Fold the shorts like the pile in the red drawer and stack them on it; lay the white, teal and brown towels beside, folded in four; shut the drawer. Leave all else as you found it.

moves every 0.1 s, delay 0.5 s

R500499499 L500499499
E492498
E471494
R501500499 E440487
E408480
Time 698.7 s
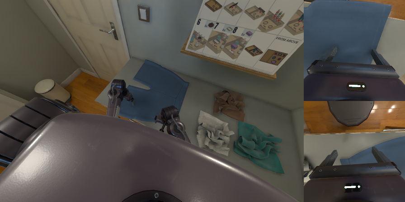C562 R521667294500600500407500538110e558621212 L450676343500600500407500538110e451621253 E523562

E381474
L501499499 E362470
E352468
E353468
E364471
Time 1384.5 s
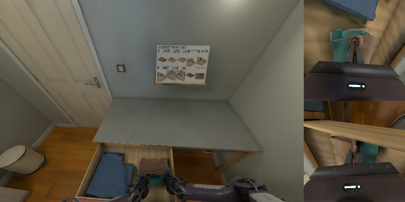C543 R524730300490587548509549413010e587617256 L485730295499587548491452587009e425624240 E500543

R499485512505500501500 L499486511505500501500
R499485512505500501500 L499485511505500500500
R499485512505500500500 L499484511505500500500
R499485511505500500500 L499485511505500501500
R498485511505500501500 L499485511505500501500
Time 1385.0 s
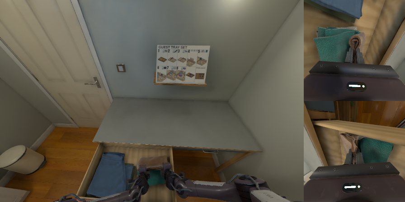C543 R524725307491584554510554417010e588615258 L485724303498583555492445583009e424624243 E500543

R499484508504500500500 L499483508504500500500e496497508
R500482505503500500500 L499481505504500500500e494497507
R500481504503500500500 L500481504
R499480504e507493506 L500481504502500500500
R499481504502500500500 L499481504
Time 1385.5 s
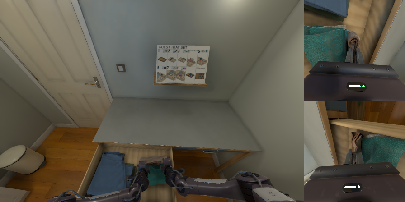C543 R523716313490579561509561421010e591613259 L484716309497579562492438578009e422623245 E500543

R499482504502500501500 L499482504502500500500
R500489502 L499489502
R500496501502500500500
hold
L500499499502500500500
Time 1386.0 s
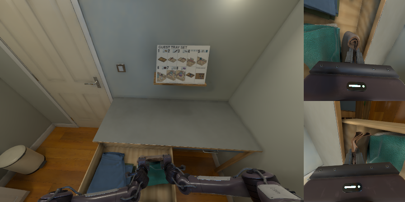C543 R523706317490576564509564424010e594610262 L484706313497576565492435575009e418621248 E500543

hold
hold
R500499499501500500500
hold
hold
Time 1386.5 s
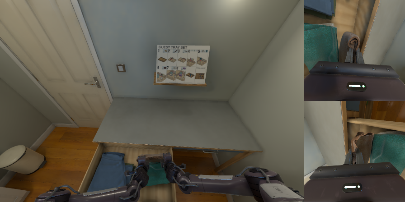C543 R523703318489575565508566425010e596608262 L484702313497575566492434575009e416620248 E500543

hold
hold
hold
hold
R498503496501499500500 L499504495501499500500
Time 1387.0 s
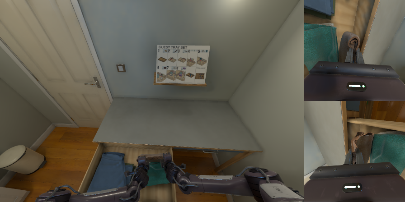C543 R523703318489575565508566425010e596608262 L484702313497574567492433574009e416620248 E500543

R497507493502498500500 L497509492501497500500
R497509492502498500500 L497511490501497501500
R497509493502498500500 L497510490500498500500
R498510493501499500500 L498510491
R499510492499499500500 L499510492499499500500
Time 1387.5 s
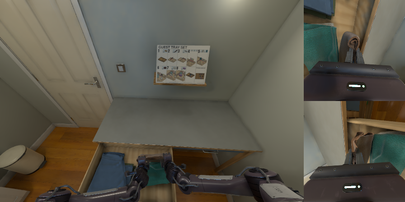C543 R523703318489575565508566425010e596608262 L484703313497574567492433574009e416620248 E500543

R501509493 L500510492
R501509493499500499500 L500509493499500500500
R500510492 L501509493
R500510492499500500500 L501509492499500500500
R500509491498500500500 L500510490498500499500
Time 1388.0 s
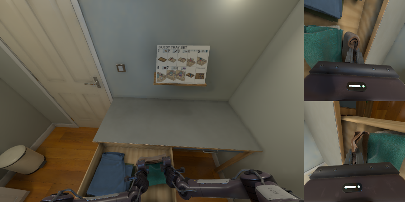C543 R521709314487574566510567427010e593611261 L483709309494575566490434574009e419621246 E500543

R501508490497500499500 L500509490497500499500
R501509489497500499500 L500508490497500500500
R501509489497500499500 L500508489497499500500
R500509489497500500500 L500509489497499499500
R500508489497500500500 L501509489497500499500
